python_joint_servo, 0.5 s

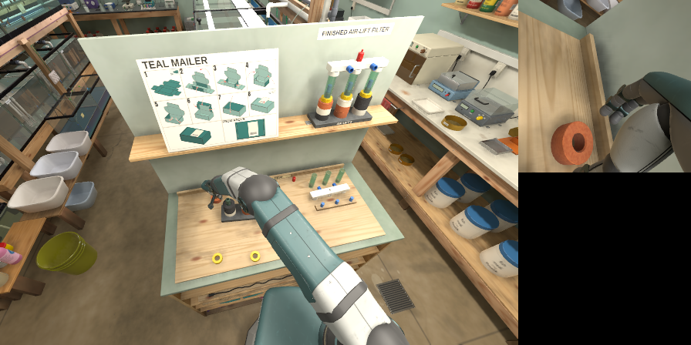R joints -49 72 66 2 -24, 528 544 965, 24 -10 -97, 37 93 0, 69, tips 16 5 124, 21 89 126, 4 89 125. Torso joints 860. Base. Head 14 49. Camera 15 191 1808, 63 15 -76, 23 -97 0
arm.servo_j([-0.859, 1.259, 1.160, 0.032, -0.418])
arm.gripper.move(0.069)
arm.move_thumb(0.016, 0.005, 0.124)
arm.move_index(0.021, 0.089, 0.126)
arm.move_middle(0.004, 0.089, 0.125)
torso.move(0.860)
base.move(0.000, 0.000, 0.000)
head.move(0.236, 0.864)

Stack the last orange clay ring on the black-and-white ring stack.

arm.servo_j([-0.852, 1.424, 0.966, 0.060, -0.423])
arm.gripper.move(0.068)
arm.move_index(0.021, 0.088, 0.126)
